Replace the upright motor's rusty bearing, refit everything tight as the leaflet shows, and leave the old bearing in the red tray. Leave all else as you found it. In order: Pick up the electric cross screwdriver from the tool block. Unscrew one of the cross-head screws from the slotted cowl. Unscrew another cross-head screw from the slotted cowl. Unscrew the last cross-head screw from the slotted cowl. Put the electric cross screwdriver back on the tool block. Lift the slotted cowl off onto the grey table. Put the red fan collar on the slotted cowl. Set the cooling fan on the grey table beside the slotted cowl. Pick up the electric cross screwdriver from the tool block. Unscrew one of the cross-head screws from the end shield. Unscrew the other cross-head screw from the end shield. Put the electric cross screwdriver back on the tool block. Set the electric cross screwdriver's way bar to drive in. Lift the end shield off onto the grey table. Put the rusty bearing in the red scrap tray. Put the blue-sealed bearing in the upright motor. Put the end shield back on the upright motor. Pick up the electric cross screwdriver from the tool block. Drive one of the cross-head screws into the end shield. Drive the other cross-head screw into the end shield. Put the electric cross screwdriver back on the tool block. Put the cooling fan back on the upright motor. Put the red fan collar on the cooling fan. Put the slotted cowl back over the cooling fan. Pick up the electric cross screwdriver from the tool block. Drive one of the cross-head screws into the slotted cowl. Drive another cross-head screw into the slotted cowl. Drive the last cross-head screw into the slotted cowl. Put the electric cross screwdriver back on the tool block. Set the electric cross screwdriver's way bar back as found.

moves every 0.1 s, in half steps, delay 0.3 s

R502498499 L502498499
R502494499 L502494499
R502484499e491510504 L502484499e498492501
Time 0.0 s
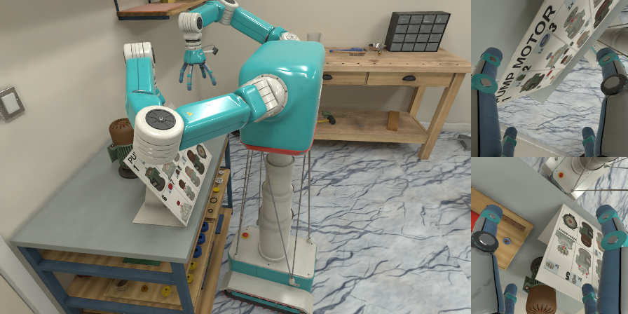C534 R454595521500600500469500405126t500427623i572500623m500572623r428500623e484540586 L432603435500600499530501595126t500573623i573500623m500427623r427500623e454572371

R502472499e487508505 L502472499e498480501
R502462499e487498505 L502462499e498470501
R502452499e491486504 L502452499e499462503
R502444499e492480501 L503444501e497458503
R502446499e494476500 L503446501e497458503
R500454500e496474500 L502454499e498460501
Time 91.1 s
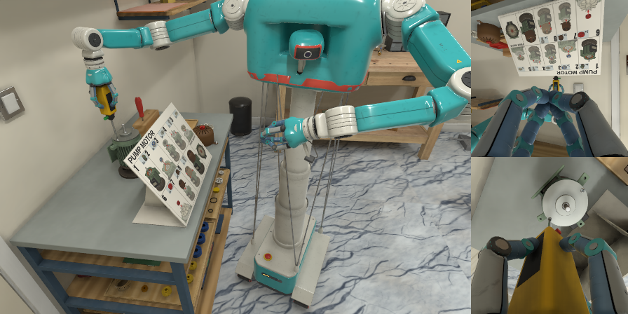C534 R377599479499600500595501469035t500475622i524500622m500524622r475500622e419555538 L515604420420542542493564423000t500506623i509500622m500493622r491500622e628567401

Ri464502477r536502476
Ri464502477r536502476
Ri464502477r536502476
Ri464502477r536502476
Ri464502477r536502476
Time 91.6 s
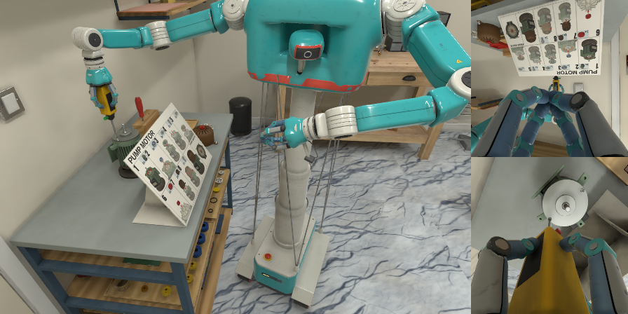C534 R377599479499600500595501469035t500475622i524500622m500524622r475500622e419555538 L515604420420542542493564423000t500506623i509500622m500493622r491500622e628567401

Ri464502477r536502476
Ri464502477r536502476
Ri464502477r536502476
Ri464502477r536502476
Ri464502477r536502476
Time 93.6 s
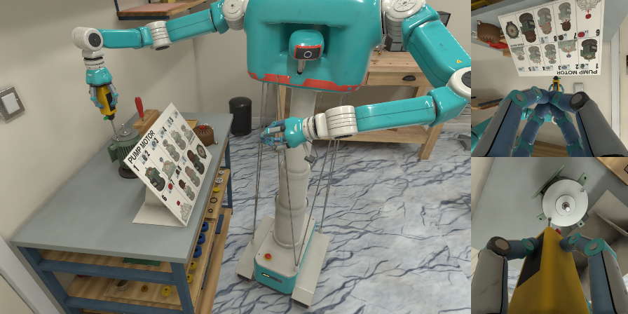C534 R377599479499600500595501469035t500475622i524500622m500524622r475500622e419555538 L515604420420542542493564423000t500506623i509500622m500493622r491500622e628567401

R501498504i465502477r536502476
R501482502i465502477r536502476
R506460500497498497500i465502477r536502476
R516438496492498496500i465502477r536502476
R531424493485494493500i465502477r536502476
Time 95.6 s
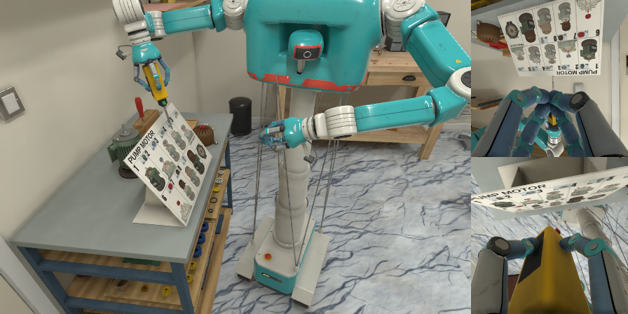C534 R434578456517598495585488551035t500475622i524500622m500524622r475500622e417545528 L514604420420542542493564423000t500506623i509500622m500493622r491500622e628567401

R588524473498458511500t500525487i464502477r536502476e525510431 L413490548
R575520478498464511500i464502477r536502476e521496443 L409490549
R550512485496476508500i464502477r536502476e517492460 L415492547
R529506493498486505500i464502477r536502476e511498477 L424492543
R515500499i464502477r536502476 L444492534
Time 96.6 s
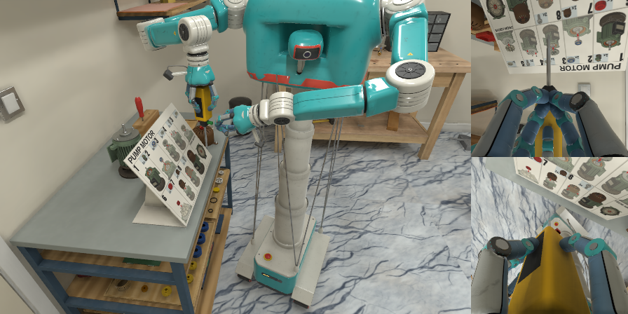C534 R467590445499600500546501589035t500475622i524500622m500524622r475500622e425547502 L481602437420542542494564424000t500506623i509500622m500493622r491500622e593562403

Ri464502477r536502476
Ri464502477r536502475
Ri464502477r536502475 L503494501
Ri464502477r536502476 L503494503
Ri464502477r536502476
Ri464502477r536502476
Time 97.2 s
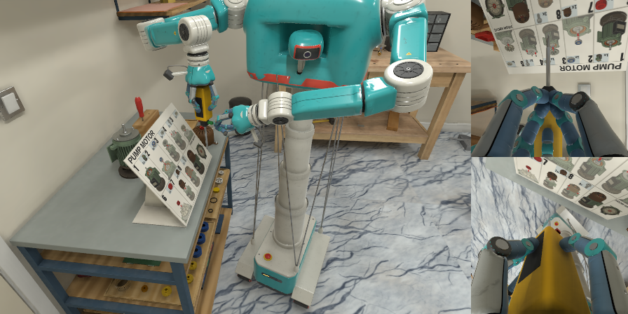C534 R467589445500600500546500589035t500475622i524500622m500524622r475500622e425547502 L481602437420542542494564424000t500506623i509500622m500493622r491500622e592562403

Ri464502477r536502475
Ri464502477r536502475
Ri464502477r536502475 L496498506
Ri464502477r536502476 L487500511
Ri464502477r536502476 L482500515
Ri464502477r536502475 L480500516
Ri464502477r536502475 L482500513
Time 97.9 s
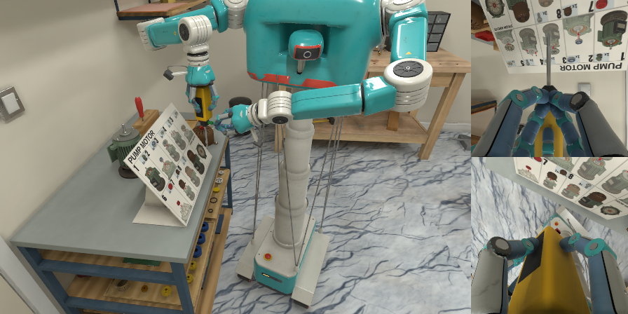C534 R467589445500600500546500589035t500475622i524500622m500524622r475500622e425547502 L480602438420542542494564424000t500506623i509500622m500493622r491500622e592562403

Ri464502477r536502475 L483498513
Ri464502477r536502475 L490496508
Ri464502477r536502475
Ri464502477r536502475
Ri464502477r536502475
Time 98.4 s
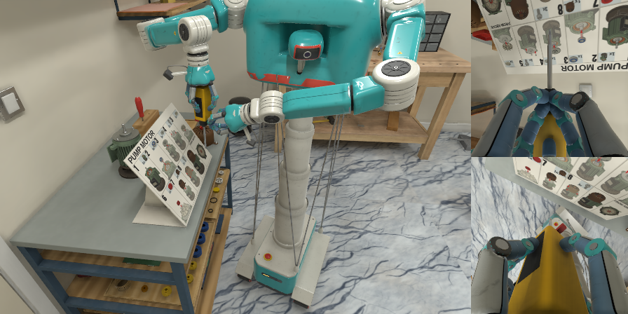C534 R467590445499600500547500588035t500475622i524500622m500524622r476500622e425547502 L475603441420542542494564424000t500506623i509500622m500493622r492500622e587562406

Ri464502477r536502475
R499494503499502496500i464502477r536502475 L503496503t500501499i502500500m500499500r498500500
R489490506499506492500i464502477r536502475 L512496498t500516502i517500503m500484503r482500503
R470482511500514489500i464502477r536502475 L530498489t500527501i532500502m500470502r467500502
R449474517502522489500i464502477r536502475 L551498477t500533500i533500501m500467501r466500501
R430468524502532489500i464502477r536502475 L567496468m500476499r476500499
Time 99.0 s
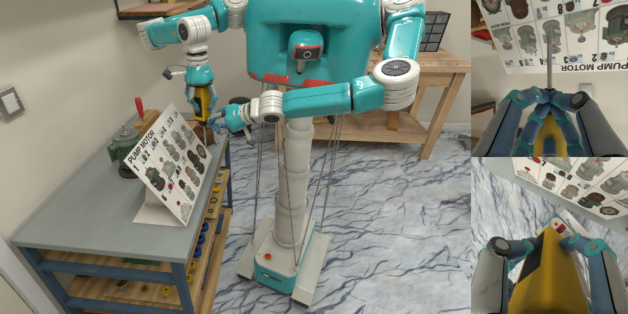C534 R466589445500600500548500588035t500475622i524500622m500524622r475500622e425547503 L476603441420542542494564424001t500507623i510500622m500492622r491500622e587562406

R417464529501538487500i464502477r536502475 L578496462t500512499i512500499r489500499
R409460532501542485500i464502477r536502475 L576496463i504500499
R404458534501544485500i464502477r536502475 L568498466
R406458533501544485500i464502477r536502475 L553498476500500500500
R406460533499544485500i464502477r536502475 L537498484i499500500r501500500
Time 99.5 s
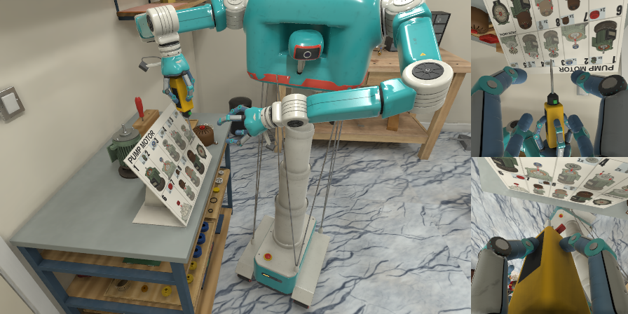C534 R449582450512599499569492572035t500475622i524500622m500524622r475500622e419543516 L492603432420542542494564423068t500541623i543500624m500460623r457500623e601562401

R406462535497544486500i464502477r536502475 L519498493
R406462535495544487500i464502477r536502475 L506498500
R405472538496548491500i464502477r536502475e501472553
R407488543499552498500i464502477r536502475 Li499500500r501500500
R413510548504556505500i464502477r536502475
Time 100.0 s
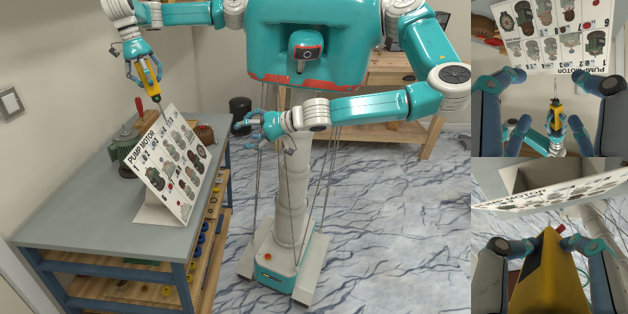C534 R424573459524596490590481538035t500475622i524500622m500524622r475500622e416537534 L502603427420542542494564423070t500542623i543500623m500459623r457500623e614564399

R424532548511558511500i464502477r536502475
R437550549518556513500i464502477r536502475
R452562548523554515500i464502477r536502475
R465560543522548513500i464502477r536502475
R478552538519540510500i464502477r536502475
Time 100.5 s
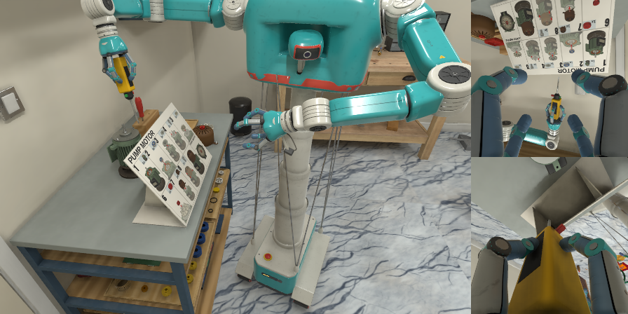C534 R400576471514597483598483488035t500475622i524500622m500524622r475500622e417532547 L502603427420542542494564423070t500542623i542500623m500459623r458500623e615564399

R488538530515530507500i464502477r536502475
R495522521512518504500i464502477r536502475
R500508511505508502500i464502477r536502475
R502500506i464502477r536502475
Ri464502477r536502475
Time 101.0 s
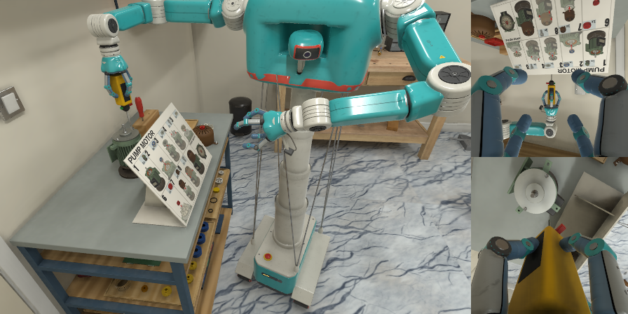C534 R392591481502600498587498451035t500475622i524500622m500524622r475500622e417534550 L502603427420542542494564423070t500542623i542500623m500459623r458500623e615564399

R503494501500500500500i464502477r536502475
Ri464502477r536502475
Ri464502477r536502475
Ri464502477r536502475e498516501
Ri464502477r536502475e500534500 Le498500501
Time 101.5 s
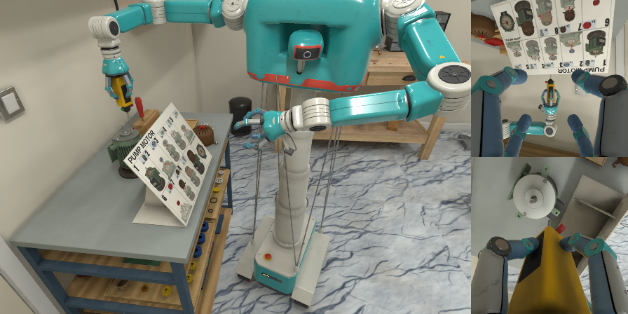C534 R392592482501600499586499449035t500475622i524500622m500524622r475500622e417534550 L502603427420542542494564423070t500542623i542500623m500459623r458500623e615564399

Ri464502477r536502475e501538502
R499496503i464502477r536502475e501538497
Ri464502477r536502475e502544495
Ri464502477r536502475e504542494
Ri464502477r536502475
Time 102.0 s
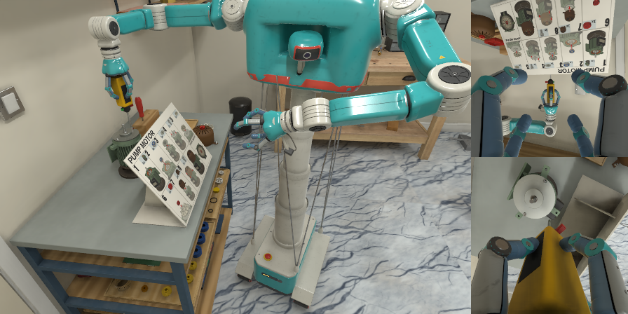C534 R392592482501600499586499449035t500475622i524500622m500524622r475500622e417539550 L502603427420542542494564423070t500542623i542500623m500459623r458500623e614564399

R501494504i464502477r536502475e501514497
Ri464502477r536502475
Ri464502477r536502475
Ri464502477r536502475
Ri464502477r536502475
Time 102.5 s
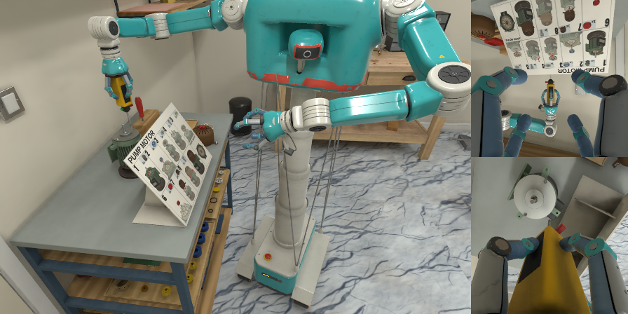C534 R392592482501600500586499449035t500475622i524500622m500524622r475500622e418548549 L502603427420542542494564423070t500542623i542500623m500459623r458500623e614564399

R507494506500504500500i464502477r536502475
R515496511500506500500i464502477r536502475
R525500531500512500500i464502477r536502475
R528504558500520500500i464502477r536502475
R520508582500526500500i464502477r536502475
R504512597500528500500i464502477r536502475
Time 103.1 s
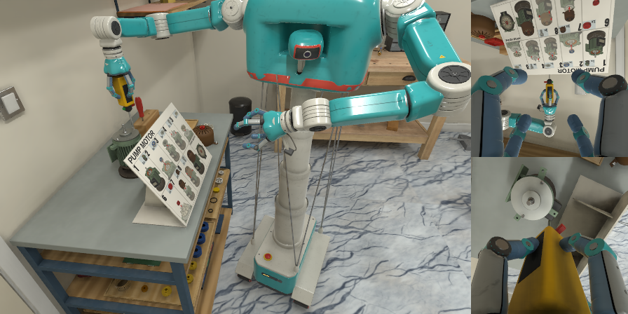C534 R394592483501600500584499446035t500475622i524500622m500524622r475500622e418548551 L502603427420542542494564423070t500542623i542500623m500459623r458500623e614563399

R495514596499526498500i464502477r536502475e529424577
R494514586501524497500i464502477r536501475e528442562 Le503506501
R492512576502522499500i465502477r536501475e527494556
R489512585500524500500i465502477r536501475e532528563
R489518600500528500500i465502477r536501475e539544569
